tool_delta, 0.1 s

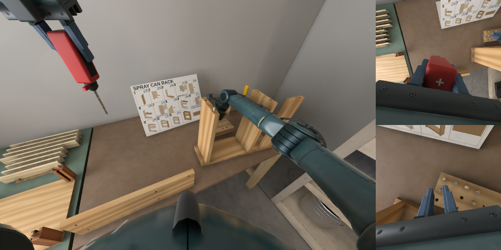R 120 476 550, -30 93 22, 59 0 81, 19. L -263 76 331, 0 97 26, 100 0 1, 42. Base. Head 0 42. Camera 569, 0 67 74, 100 0 0

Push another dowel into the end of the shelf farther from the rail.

R494500512499500499500 L500500499500500500490
